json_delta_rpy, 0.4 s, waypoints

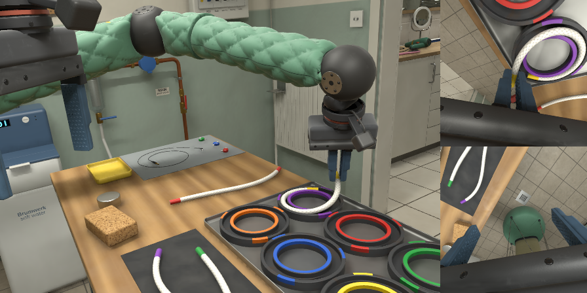R 641 -13 246, 0 0 -100, 0 -100 0, 110. L 926 394 65, -3 29 -96, -99 -13 0, 8. Camera 906 -298 363, -27 91 -32, 96 26 -8

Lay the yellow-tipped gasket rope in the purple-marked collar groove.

{"right": {"position": {"x": 0.2, "y": -0.1, "z": 0.0}, "rotation": {"roll": 0.1, "pitch": -0.1, "yaw": 0.0}}, "left": {"position": {"x": -6.7, "y": 3.0, "z": -14.7}, "rotation": {"roll": -0.1, "pitch": 0.1, "yaw": 16.7}, "grip": 0.06}}
